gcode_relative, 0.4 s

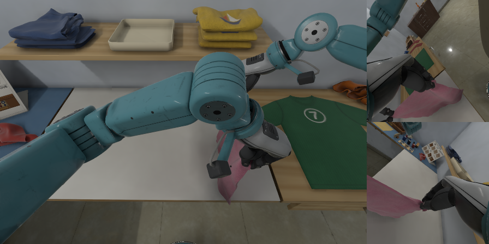R 508 -149 276, 2 8 -100, 29 95 8, 0, tips 16 37 126, 19 54 126, 4 50 126. L 296 -147 276, 7 0 -100, 0 100 0, 0, tips 13 -36 125, 20 -47 125, 5 -48 125. Base. Head 0 50. Camera 130 0 606, 65 0 -76, 0 -100 0

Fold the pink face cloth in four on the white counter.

T1 G91 G1 X-1.0 Y0.8 Z-15.9 A0.0 B-0.1 C-1.0 S0.0
T2 G91 G1 X-1.4 Y1.7 Z-16.4 A-0.3 B0.7 C0.0 S0.0
